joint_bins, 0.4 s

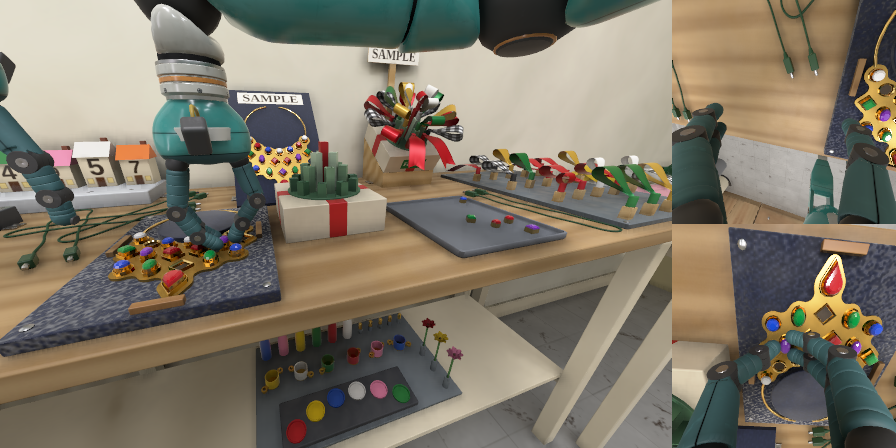R joints 101 28 -70 83 84 -91 -24, 489 34 886, 0 0 -100, -16 99 0, 5, tips 0 -12 145, 12 10 147, -12 11 147. L joints 117 68 -94 106 -83 89 -28, 480 245 950, 0 25 -97, 2 -97 -25, 126, tips 0 75 146, 12 -74 147, -12 -74 147. Torso joints 436. Base. Head -16 23. Camera 193 -26 1010, 89 -26 -38, -28 -96 0

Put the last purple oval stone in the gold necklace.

128 128 128 128 128 128 128 22 128 124 129 128 132 129 128 132 129 128 128 128 128 128 128 128 255 128 128 128 128 128 128 128 128 128 128 128 128 128 128 128
